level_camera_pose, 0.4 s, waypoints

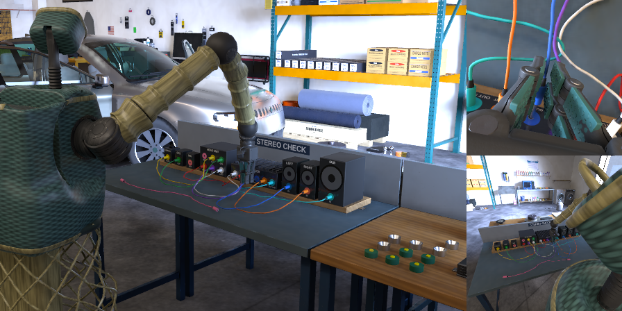R 66 644 2379, 0 100 -1, -73 0 68, 11. Camera 711, 0 22 98, 100 -1 0
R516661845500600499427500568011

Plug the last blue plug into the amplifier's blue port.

R518661846500600499427500568000
